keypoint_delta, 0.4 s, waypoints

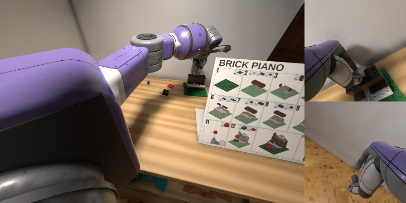R 527 65 -346, 0 100 0, 98 0 -18, 7, tips 17 31 107, 18 63 108, 6 44 74, -10 40 66. L 262 295 613, 0 100 1, -15 1 -99, 3, tips 15 -33 124, 16 -58 125, 7 -45 63, -10 -43 56. Base. Head 60 40. Camera 392, 0 64 76, 100 0 0

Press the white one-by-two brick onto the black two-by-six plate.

R500500500505499498496499500t500501500i500500500m500500500r500500500 L500500498502500505500500496t500496499i500504499m500500501r500500500 B500500500
